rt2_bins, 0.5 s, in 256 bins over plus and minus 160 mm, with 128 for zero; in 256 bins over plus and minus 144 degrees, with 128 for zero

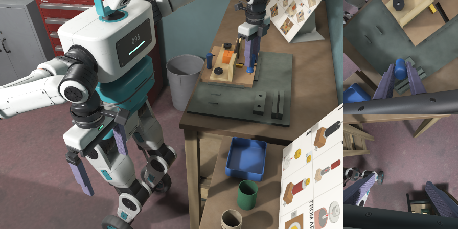R 346 -448 1101, 0 0 -100, 0 -100 0, 128. L 482 261 1037, 1 0 -100, 30 95 0, 28. Base. Camera 775 -795 1707, -41 64 -65, 87 48 -7

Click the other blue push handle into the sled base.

0 128 128 128 128 128 128 0 51 199 128 128 128 128 254 128 128 128
